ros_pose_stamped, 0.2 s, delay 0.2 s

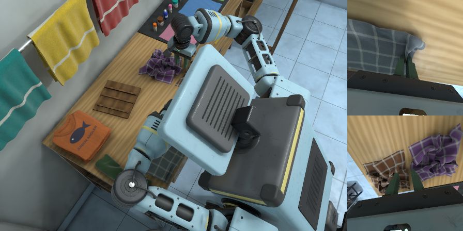R 510 -325 910, 0 0 -100, 99 -10 0, 31. L 407 -35 815, 0 -2 -100, -11 -99 2, 8. Base. Camera 217 372 1811, 21 -43 -88, -91 -41 -2
right_pose: {position: {x: 0.5103, y: -0.3250, z: 0.9095}, orientation: {x: -0.743, y: -0.669, z: 0.001, w: 0.001}}
right_gripper: {position: 0.0311}
left_pose: {position: {x: 0.4070, y: -0.0353, z: 0.8146}, orientation: {x: 0.999, y: -0.053, z: 0.002, w: 0.008}}
left_gripper: {position: 0.0075}
base: {forward: 0.0000, left: 0.0000, turn_left: 0.000}

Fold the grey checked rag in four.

right_pose: {position: {x: 0.5105, y: -0.3251, z: 0.9093}, orientation: {x: -0.743, y: -0.669, z: 0.001, w: 0.001}}
left_pose: {position: {x: 0.4070, y: -0.0346, z: 0.8171}, orientation: {x: 0.998, y: -0.055, z: 0.002, w: 0.011}}
left_gripper: {position: 0.0045}
base: {forward: -0.0001, left: 0.0000, turn_left: 0.000}
